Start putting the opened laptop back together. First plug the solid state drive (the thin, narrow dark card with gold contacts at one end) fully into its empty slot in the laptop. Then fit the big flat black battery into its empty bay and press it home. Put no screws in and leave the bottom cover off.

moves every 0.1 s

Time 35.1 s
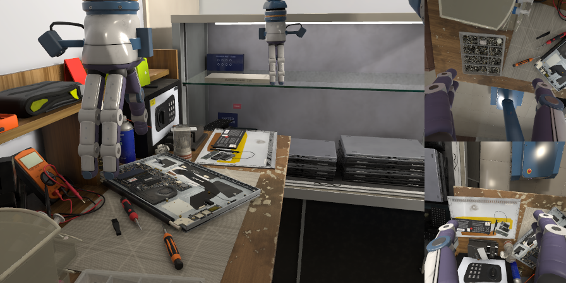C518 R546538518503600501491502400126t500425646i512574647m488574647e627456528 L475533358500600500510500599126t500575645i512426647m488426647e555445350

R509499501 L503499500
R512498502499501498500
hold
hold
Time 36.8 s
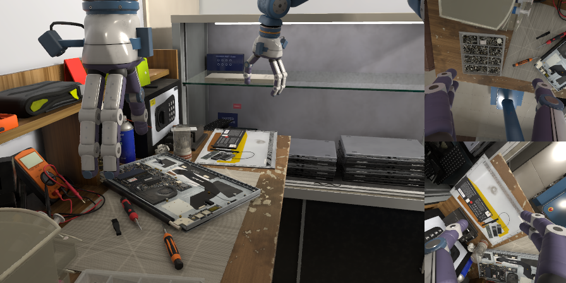C518 R538547529491598520575520437089t500444646i512549647m488549647e622457527 L475533358500600500510500599126t500575645i512426647m488426647e555445350

R494512513513451496500t500507500i500488494m500488494
R493512512514449495500t500508500i500487488m500487488
R493512510515448494500t500509499i500487486m500487486
R493511508516448493500t500509495i500489490m500489490
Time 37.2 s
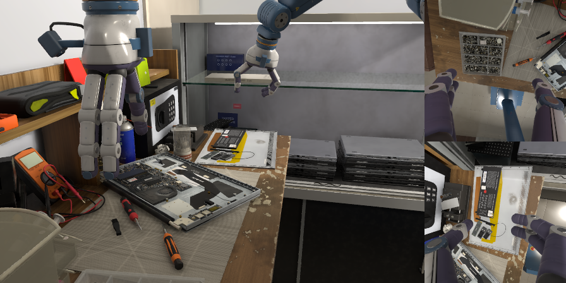C518 R532552533480593530598519508061t500453645i512532633m488532633e619458527 L474533358500600500510500599126t500575645i512426647m488426647e555445350

R493511506517448492500t500509491i500490495m500490495
R493511503518448491500t500510489i500491499m500491499
R494511501518448490500t500512489i500488500m500488500
R495511499520447489500t500510492i500495500m500495500
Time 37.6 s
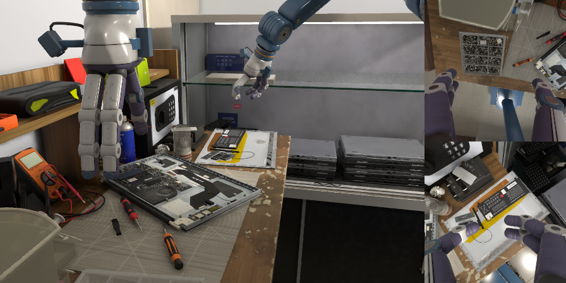C518 R527557534469589534572499569039t500466634i512522631m488522631e616459527 L474533358500600500510500599126t500575645i512426647m488426647e555445350

R495511497520448490500t500508496i500495500m500495500
R496511495521449490500t500506499i500496500m500496500
R497511493521449490500t500505500
R498512491522449490500t500507500
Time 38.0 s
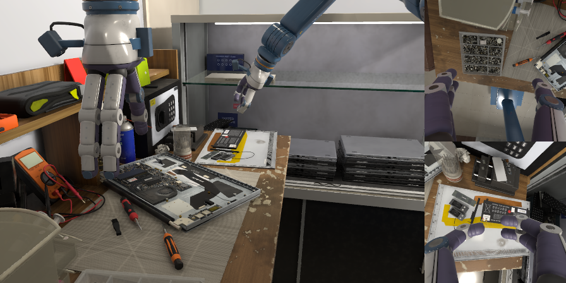C518 R521563530456584531496464593023t500475630i512516631m488516631e613461527 L475533358500600500510500599126t500575645i512426647m488426647e555445350

R499512490522449490500t500506500
R501512488523449490500t500505500
R502511487523451492500t500505500
R504511486522453493500t500501499i500498499m500498499
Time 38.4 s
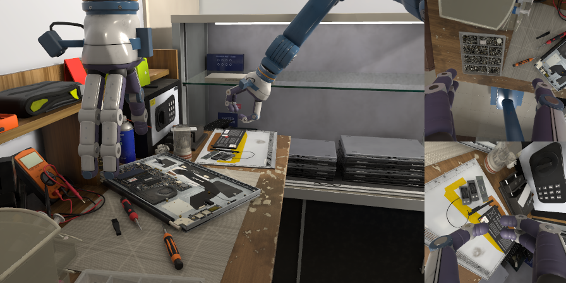C518 R519568524448582524441445559017t500481630i512515631m488515631e610463527 L474533358500600500510500599126t500575645i512426647m488426647e555445350

R506511485522453493500t500502500i500500499m500500499
R507510485521456494500i500501500m500501500
R508509486520458495500i500501500m500501500
R508504492512473498500
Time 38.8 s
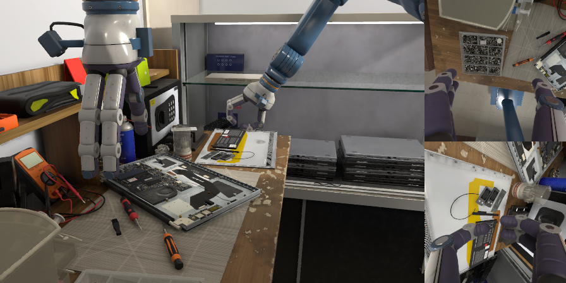C518 R519575515443581512418444487015t500483630i512515630m488515630e607466527 L474533358500600500510500599126t500575645i512426647m488426647e555445350

hold
R506495504501499500500
hold
hold
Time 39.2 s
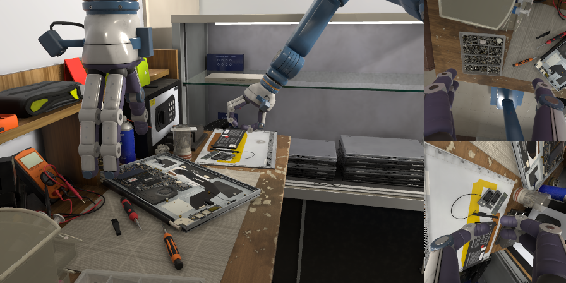C518 R520575515443581511418445483015t500483630i512515630m488515630e607466528 L475533358500600500510500599126t500575645i512426647m488426647e555445350

hold
hold
hold
R507494505
hold
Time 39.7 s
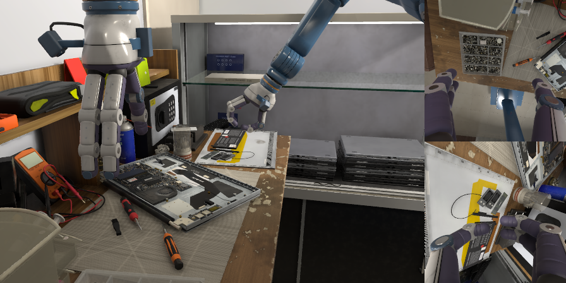C518 R520575515443581511418445483015t500483630i512515630m488515630e608466528 L474533358500600500510500599126t500575645i512426647m488426647e555445350

hold
hold
hold
R503496506502497500500
R497497510505490499500
